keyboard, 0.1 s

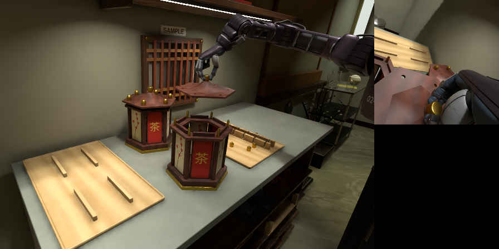R 78 134 802, 0 100 0, -100 0 -2, 14, tips 12 24 104, 20 50 105, 5 52 105, -8 36 47, -18 35 43. Base. Camera 446, 2 37 93, 100 -6 0

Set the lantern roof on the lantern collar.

> a1 f1 s7 q3 x14
